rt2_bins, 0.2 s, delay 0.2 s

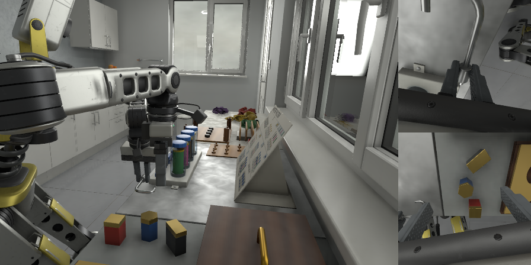R 330 -330 181, 0 0 -100, -30 -95 0, 110. L 326 -87 61, 8 15 -98, -89 46 -1, 18. Base. Camera 186 -909 420, 36 90 -24, 93 -37 3

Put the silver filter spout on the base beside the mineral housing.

0 128 128 128 128 128 128 0 123 134 129 107 135 147 255 128 128 128
